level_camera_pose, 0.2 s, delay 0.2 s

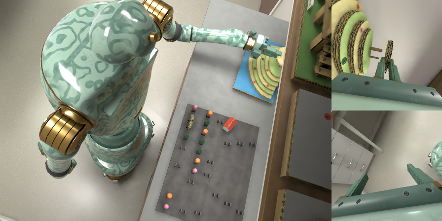R -447 1415 319, -57 53 63, 81 47 34, 110. L 617 958 644, 93 -1 -36, -1 -100 0, 11. Base. Camera 1945, 11 93 35, 99 -11 0
R388854330443553563581547534110 L654739411593499464499400500011 B500500500

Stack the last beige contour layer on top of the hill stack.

L656741411594499465499400500009
